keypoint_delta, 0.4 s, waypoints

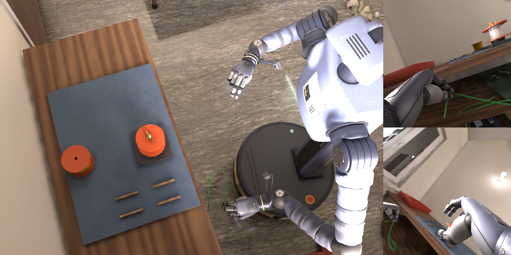R 189 1406 688, -41 53 -74, -26 -85 -46, 43, tips 15 18 124, 24 76 125, 6 75 125, -10 40 66, -21 39 59. L 153 1613 296, -69 72 7, 68 63 37, 0, tips 16 -44 125, 24 -51 126, 7 -48 126, -10 -43 56, -22 -42 51. Base. Camera 2355, 1 93 36, 100 -1 0

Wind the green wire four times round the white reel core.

R500499500501504502499497498t500500500i500500500m500500500r500501500l499499500 L501500500498498500498498500t502475490i496513495m498512493r500500500l501501500 B500500500
